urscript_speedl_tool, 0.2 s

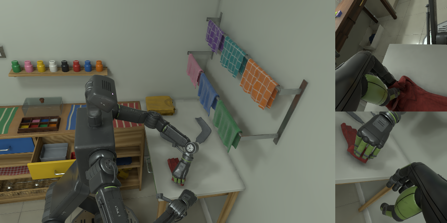R 196 1118 714, 14 97 22, 50 -26 83, 34, tips 15 22 124, 22 71 125, 4 71 125, -13 72 122, -28 74 109. L 165 1180 898, 2 100 3, 55 -3 83, 3, tips 14 -31 125, 17 -49 125, 4 -48 126, -13 -47 122, -28 -49 109. Base. Camera 1383, 6 60 79, 100 -10 0

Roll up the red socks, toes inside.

speedl(in_tool([0.000, 0.000, 0.000, 0.00, 0.00, 0.00]), a=5) # right
rq_move(164) # right
set_thumb([0.000, 0.000, 0.000]) # right
set_index([0.000, 0.000, 0.000]) # right
set_middle([0.000, 0.000, 0.000]) # right
set_ring([0.000, 0.000, 0.000]) # right
set_little([0.000, 0.000, 0.000]) # right
speedl(in_tool([0.001, 0.034, -0.043, 0.37, -0.02, -0.14]), a=5) # left
rq_move(255) # left
set_thumb([0.000, 0.000, 0.000]) # left
set_index([0.000, 0.000, 0.000]) # left
set_middle([0.000, 0.000, 0.000]) # left
set_ring([0.000, 0.000, 0.000]) # left
set_little([0.000, 0.000, 0.000]) # left
set_base([0.000, 0.000, 0.00])
